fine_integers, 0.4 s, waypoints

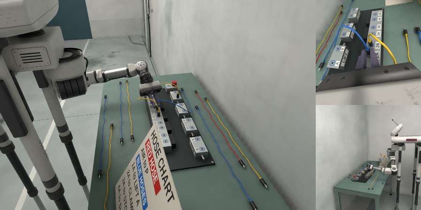R 582 129 78, 16 -81 -57, -98 -19 0, 12. Base. Camera 401 -722 648, 18 82 -55, 97 -23 -2
58234,12889,7814,18210,-14990,9514,1240,0,0,0

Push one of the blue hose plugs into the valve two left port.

58218,12918,6834,18305,-14959,9524,0,-7,-5,0
